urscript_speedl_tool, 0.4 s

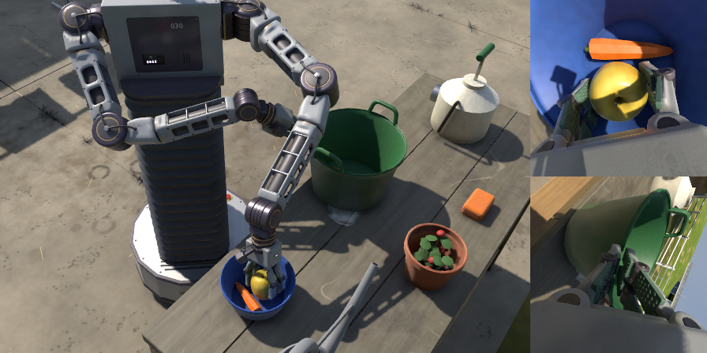R 147 1057 1202, 80 59 12, 60 -80 -7, 7. L 17 1227 768, 2 95 -30, -76 21 61, 70. Camera 1271, 1 72 69, 100 -2 0

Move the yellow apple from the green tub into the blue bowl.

speedl(in_tool([0.000, 0.000, 0.000, 0.00, 0.00, 0.00]), a=5) # right
rq_move(254) # right
speedl(in_tool([-0.003, 0.003, 0.016, -0.01, 0.00, 0.00]), a=5) # left
rq_move(67) # left
